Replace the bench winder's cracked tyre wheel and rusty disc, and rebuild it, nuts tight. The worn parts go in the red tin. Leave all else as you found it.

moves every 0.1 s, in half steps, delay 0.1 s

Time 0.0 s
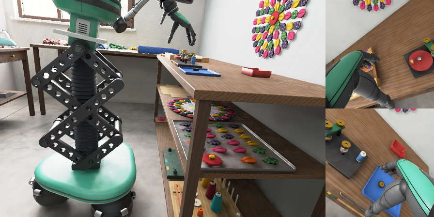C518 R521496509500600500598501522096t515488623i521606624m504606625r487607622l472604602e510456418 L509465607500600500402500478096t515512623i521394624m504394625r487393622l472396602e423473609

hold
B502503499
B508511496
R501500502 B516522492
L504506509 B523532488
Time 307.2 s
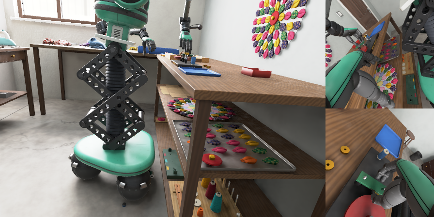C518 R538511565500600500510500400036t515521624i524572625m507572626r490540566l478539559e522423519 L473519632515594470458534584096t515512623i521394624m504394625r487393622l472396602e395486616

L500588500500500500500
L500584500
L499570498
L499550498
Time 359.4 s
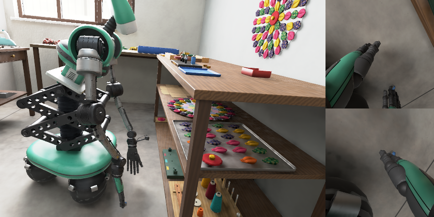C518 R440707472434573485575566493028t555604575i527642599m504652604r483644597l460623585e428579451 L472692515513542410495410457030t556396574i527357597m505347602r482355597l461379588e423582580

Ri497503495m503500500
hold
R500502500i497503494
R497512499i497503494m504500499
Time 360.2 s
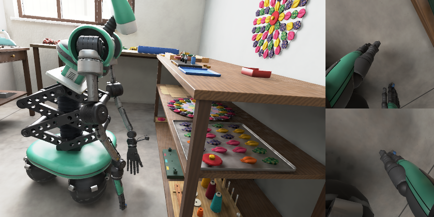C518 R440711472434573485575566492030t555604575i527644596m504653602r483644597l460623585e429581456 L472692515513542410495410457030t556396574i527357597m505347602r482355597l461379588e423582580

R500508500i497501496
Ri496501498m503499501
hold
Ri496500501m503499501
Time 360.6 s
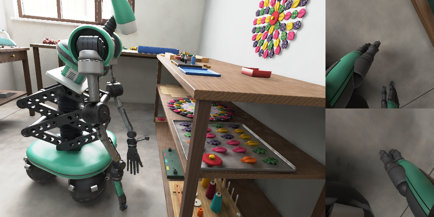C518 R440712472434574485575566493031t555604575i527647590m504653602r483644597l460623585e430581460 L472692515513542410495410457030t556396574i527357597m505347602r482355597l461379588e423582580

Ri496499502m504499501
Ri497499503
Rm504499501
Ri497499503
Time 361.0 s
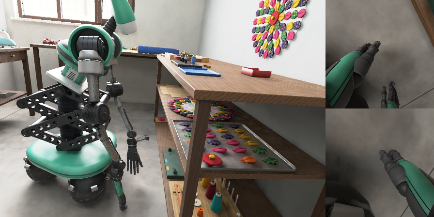C518 R440712472434574485575566493031t555604575i527646592m504652603r483644597l460623585e430581459 L472692515513542410495410457030t556396574i527357597m505347602r482355597l461379588e423582580

hold
Ri496498503
Ri496499501
Ri496498502
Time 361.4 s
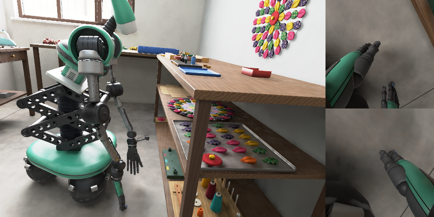C518 R440712472434574485575566493030t555604575i527645594m504652603r483644597l460623585e430581459 L472692515513542410495410457030t556396574i527357597m505347602r482355597l461379588e423582580

Rm504500500
Ri496498502
Ri496498502m504501500
Ri496498502
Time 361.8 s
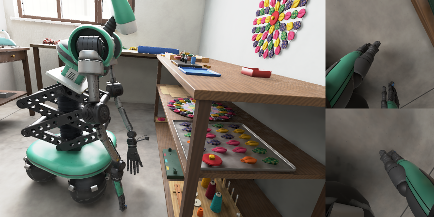C518 R440712472434574485575566492029t555604575i527644596m504652603r483644597l460623585e430581459 L472692515513542410495410457030t556396574i527357597m505347602r482355597l461379588e423582580

Ri496498503m504502498
Rm504502498
Ri496498503
Ri497500500m504502497
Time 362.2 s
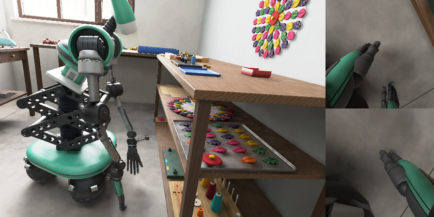C518 R440712472434574485575566492030t555604575i526642599m504655601r483644597l460623585e430581459 L472692515513542410495410457030t556396574i527357597m505347602r482355597l461379588e423582580

Ri497502498m504501499
hold
Ri497503497
hold
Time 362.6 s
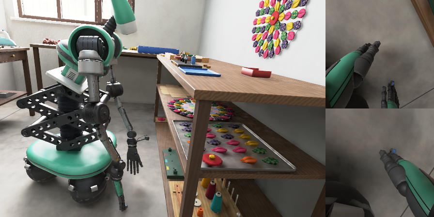C518 R440712472434574485575566493031t555604575i526642598m505657598r483644597l460623585e430581459 L472692515513542410495410457030t556396574i527357597m505347602r482355597l461379588e423582580

Ri497502498m503498502
Ri498502498
Rm503498502
Rm502497503
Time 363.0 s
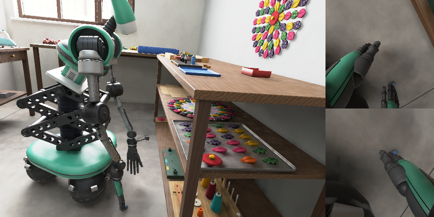C518 R440712472434574485575566493031t555604575i527645596m505655600r483644597l460623585e430581459 L472692515513542410495410457030t556396574i527357597m505347602r482355597l461379588e423582580

Rm502497503
Ri497500500
Rm502499501
Rm502499501
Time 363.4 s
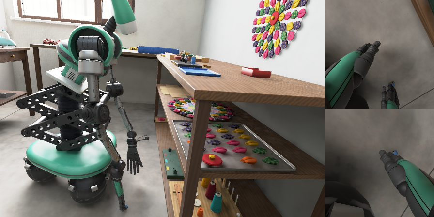C518 R440712472434574485575566493030t555604575i526645596m505652603r483644597l460623585e430581459 L472692515513542410495410457030t556396574i527357597m505347602r482355597l461379588e423582580

Ri498500499
Ri498500499m502500500
Ri498500499m501501499
Ri498500499m501502498
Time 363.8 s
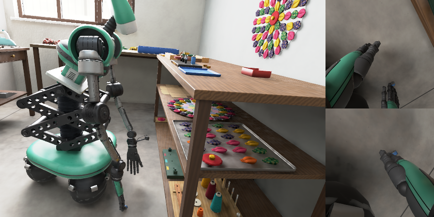C518 R440712472434574485575566493028t555604575i526643597m505651604r483644597l460623585e430581459 L472692515513542410495410457030t556396574i527357597m505347602r482355597l461379588e423582580

Ri499500498
Ri499501497
Ri499502495m502501499
Ri499503494m502501499
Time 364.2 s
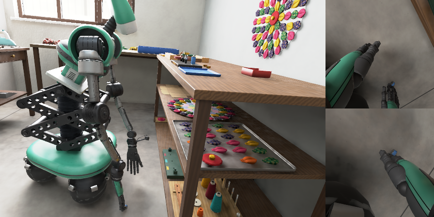C518 R440712472434574485575566492028t555604575i526642599m504652603r483644597l460623585e430581459 L472692515513542410495410457030t556396574i527357597m505347602r482355597l461379588e423582580

Ri499503493m502501499
Ri499503494m502501499
Ri499501497
Ri499500500
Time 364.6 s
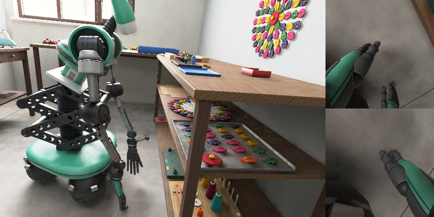C518 R440712472434574485575566493031t555604575i527646591m505654602r483644597l460623585e430581459 L472692515513542410495410457030t556396574i527357597m505347602r482355597l461379588e423582580

Ri499499502
Ri499499503
Ri499499503
Ri499499503m501500500
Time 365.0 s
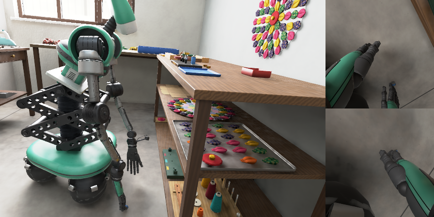C518 R440712472434573485575566493031t555604575i527646592m505654602r483644597l460623585e430581459 L472692515513542410495410457030t556396574i527357597m505347602r482355597l461379588e423582580

hold
Ri499498502
Ri499499501
Ri499499501
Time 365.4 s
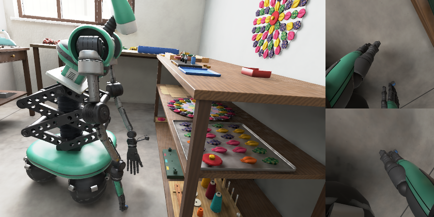C518 R440712472434574485575566493030t555604575i527644595m505654602r483644597l460623585e430581459 L472692515513542410495410457030t556396574i527357597m505347602r482355597l461379588e423582580

Ri499499501m501500500
Ri499499502
hold
R497498499i499499502
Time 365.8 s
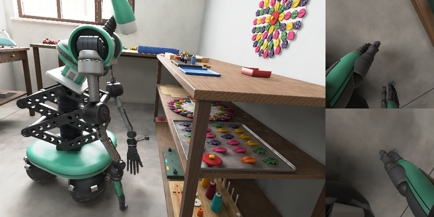C518 R440712472434574485575566493030t555604575i527644596m505653602r483644597l460623585e430581459 L472692515513542410495410457030t556396574i527357597m505347602r482355597l461379588e423582580

R495496498
R493492499
R494486501m499500500
R496484500i501501499
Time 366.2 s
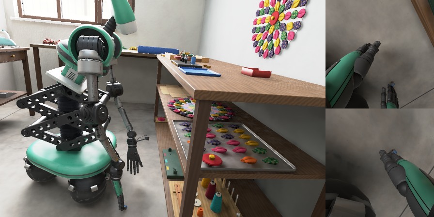C518 R438711472434574485575566492029t555604575i526643598m506654602r483644597l460623585e429581457 L472692515513542410495410457030t556396574i527357597m505347602r482355597l461379588e423582580

R497484499
R503482501
R505484502
R504490500
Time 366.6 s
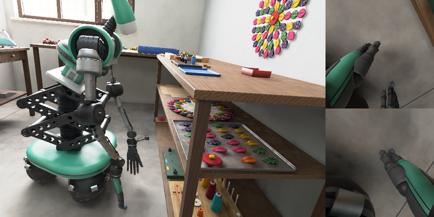C518 R439708472434574485575566493030t555604575i527644597m504654602r483644597l460623585e427580452 L472692515513542410495410457030t556396574i527357597m505347602r482355597l461379588e423582580

hold
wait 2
Rt501500500
Rt505497502i502501499m500501499r499501500
Rt508492506i505502498m501502498r498502499l498501499
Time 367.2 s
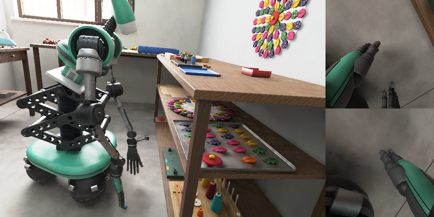C518 R439707472434573485575566493030t556603575i527644596m504654602r482645597l460623585e427579450 L472692515513542410495410457030t556396574i527357597m505347602r482355597l461379588e423582580

Rt509490508i507502497m501503497r496502498l495501498
Rt506491508m501502497r496502497l492501498
Rt505494504r497501498l493500498
Rt504496502
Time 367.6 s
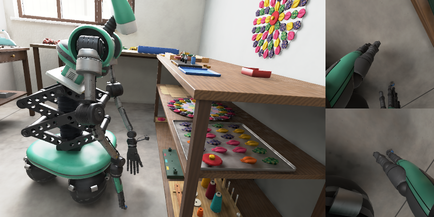C518 R439707472434573485575566493042t565593583i534645594m505655600r478647596l453624583e427579450 L472692515513542410495410457030t556396574i527357597m505347602r482355597l461379588e423582580

Rt502498500m500503496
Rt503497501r499502497
R502500504500508500500t501497502m500503496
R507500510500518500500
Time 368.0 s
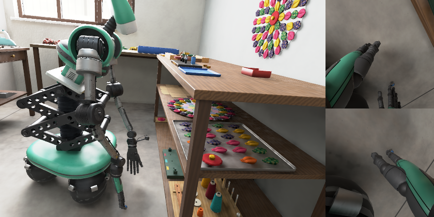C518 R439707472434573486575566492046t568590585i534646594m505656599r477646596l451623582e427579451 L472692515513542410495410457030t556396574i527357597m505347602r482355597l461379588e423582580

R509500516500524500500
R510500518500524500500t500499501
R509500516500524500500
R511500515500526500500
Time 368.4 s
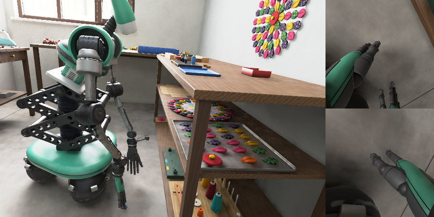C518 R441707475432573497572566479048t569588586i534646594m505656599r477646596l451623582e427580453 L472692515513542410495410457030t556396574i527357597m505347602r482355597l461379588e423582580

R509500516500526500500
R509500516499524498500
R507506510499518498500
R502514506500508500500
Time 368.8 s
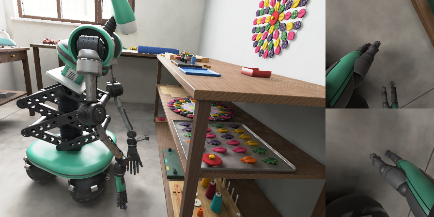C518 R443707479433574510567566466048t569588587i534646594m505656599r477646596l451623582e427581455 L472692515513542410495410457030t556396574i527357597m505347602r482355597l461379588e423582580

R501512502
hold
hold
hold
R500500500
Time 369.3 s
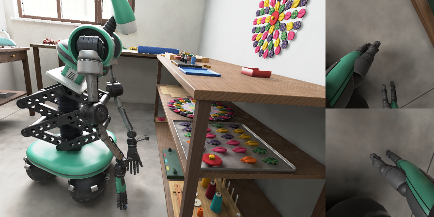C518 R443709480433574511566566465048t569588587i534646594m505656599r477646596l451623582e428581458 L472692515513542410495410457030t556396574i527357597m505347602r482355597l461379588e423582580

R502506499
R504510498
R502510499
R501510502
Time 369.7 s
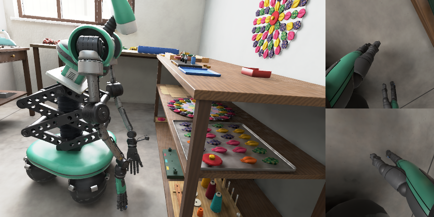C518 R444711479433573511566566465048t569588587i534646594m505656599r477646596l451623582e430582460 L472692515513542410495410457030t556396574i527357597m505347602r482355597l461379588e423582580

R502510499
R503510501
R500506500
hold
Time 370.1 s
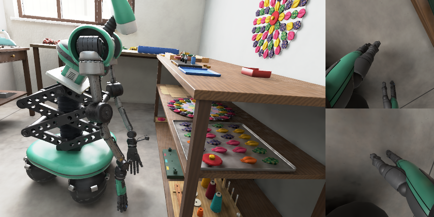C518 R444713480433573511566566465048t569588587i534646594m505656599r477646596l451623582e432582465 L472692515513542410495410457030t556396574i527357597m505347602r482355597l461379588e423582580

R499500498
hold
hold
Rr500503496
Rt499502498i499501499
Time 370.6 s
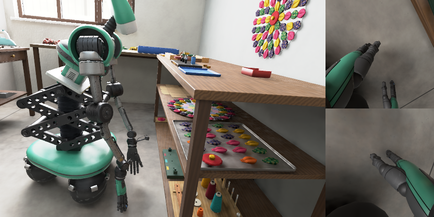C518 R444713479433574511567566465048t569588587i534646594m505656599r477646596l451623582e432582466 L472692515513542410495410457030t556396574i527357597m505347602r482355597l461379588e423582580

Rt496506496i497499501m500499500r501501499l501500500
Rt493511492i494499502m499498502r503498502l503500501
Rt491513490i494498503r504497504l506500502
Rt494508493i497498502m499500500r504497503l507499503
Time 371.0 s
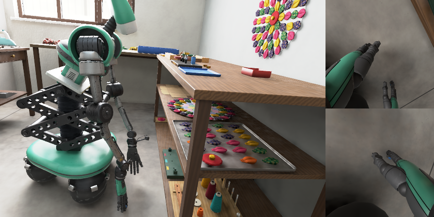C518 R444713479433574511567566465041t566593583i532645595m505654602r478647594l452623582e432582466 L472692515513542410495410457030t556396574i527357597m505347602r482355597l461379588e423582580

Rt492506497i497498501l506499502
Rt495503499i497499500m501502498
Ri496500500
Rt499501499i496499501m502502497
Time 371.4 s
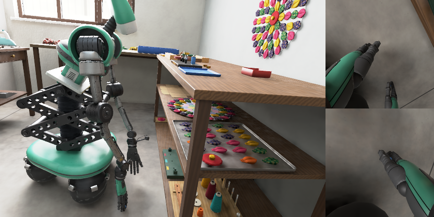C518 R444713479433574511567566465030t557603576i529643597m503653603r482644597l460622585e432582466 L472692515513542410495410457030t556396574i527357597m505347602r482355597l461379588e423582580

Rt501500499
Rm503502496
Rt499500500i497499501m503500498
Ri497500501m503499500
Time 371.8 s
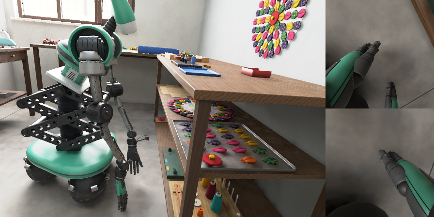C518 R444713479433574511567566465030t557604574i527642598m503654600r482644597l460623585e432582466 L472692515513542410495410457030t556396574i527357597m505347602r482355597l461379588e423582580

Rm503499500
Rm503499501
Ri498502498
Ri498503497m503499502
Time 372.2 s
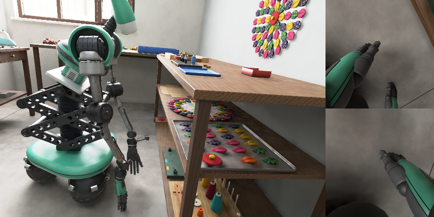C518 R444713479433574511567566465029t555604575i526641599m504654599r482644597l460623585e432582466 L472692515513542410495410457030t556396574i527357597m505347602r482355597l461379588e423582580

Ri498503497m503498502
Rm503498503
Ri498502497
Ri498503496m504498503
